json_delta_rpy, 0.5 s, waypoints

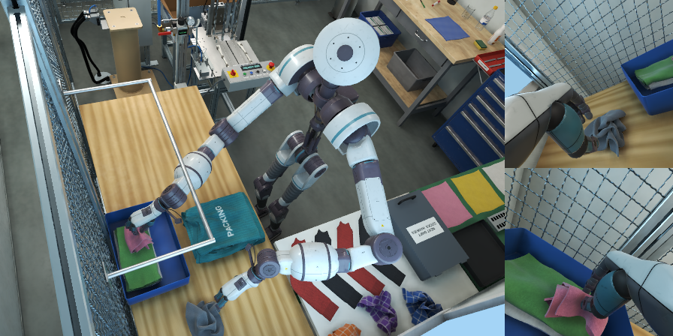R 907 47 123, 24 -3 -97, 96 -12 24, 7, tips 22 40 154, 29 67 155, 6 68 155. L 708 487 190, 14 2 -99, -98 -17 -14, 40, tips 21 -28 153, 30 -88 155, 6 -88 154. Base. Camera 1042 704 1669, -41 -39 -82, -85 49 19

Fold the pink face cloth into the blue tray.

{"right": {"position": {"x": -11.4, "y": 1.8, "z": -17.4}, "rotation": {"roll": 0.2, "pitch": 2.2, "yaw": -0.2}, "grip": 0.00, "thumb": {"thumb_x": 3.3, "thumb_y": 36.9, "thumb_z": -14.9}, "index": {"index_x": -0.8, "index_y": -22.4, "index_z": -10.4}, "middle": {"middle_x": 0.5, "middle_y": -10.8, "middle_z": -5.6}}, "left": {"position": {"x": -0.2, "y": 0.1, "z": -0.1}, "grip": 0.34, "thumb": {"thumb_x": 0.1, "thumb_y": 0.8, "thumb_z": 0.3}, "index": {"index_x": 0.0, "index_y": 0.7, "index_z": -0.5}, "middle": {"middle_x": 0.0, "middle_y": -0.2, "middle_z": 0.1}}, "base": {"forward": 0.2, "left": 0.3, "turn_left": 0.0}}
